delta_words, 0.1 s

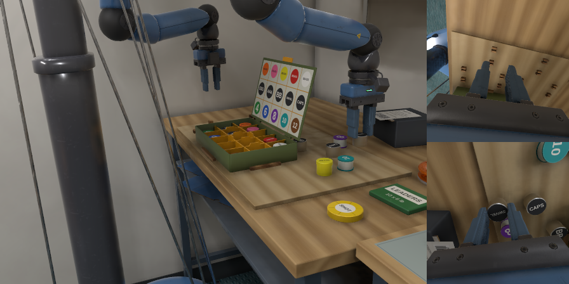R 348 309 975, 0 100 0, -95 0 -32, 34. L -22 240 1341, 0 100 0, 93 0 36, 29. Base. Camera 376, -2 31 95, 100 6 0

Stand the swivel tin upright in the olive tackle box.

R left 14 up 25 near 13 tipaway 1 tipleft 1 close 10 L right 0 B500500500
